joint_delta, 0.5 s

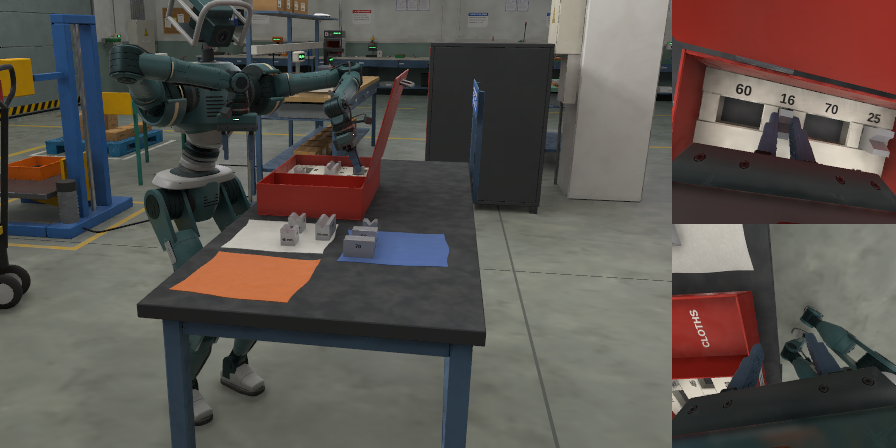R joints 122 47 -113 127 -72 79 -56, 344 -162 161, 0 0 -100, -76 -65 0, 59. L joints 105 50 -115 117 70 -76 100, 470 240 82, 33 18 -93, 49 -87 1, 16. Torso joints 385. Base. Camera 1757 -1412 503, -62 74 -28, 77 64 1

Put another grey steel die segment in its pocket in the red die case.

R500500500499500500500500 L495497499495500501499485 B500500500
